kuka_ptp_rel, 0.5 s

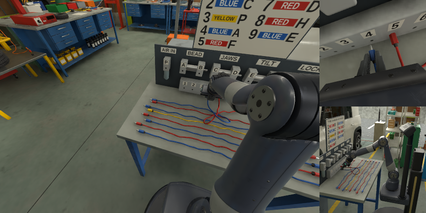R joints -8 27 87 -10 32 16, 618 55 53, 58 -2 -82, -2 -100 1, 16. Torso joints 325. Base. Camera 17 177 531, 66 20 -73, 29 -96 0

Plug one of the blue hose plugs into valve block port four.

PTP_REL {A1 0.09, A2 -0.05, A3 0.00, A4 0.11, A5 0.03, A6 -0.17}
GRIP(0.0)
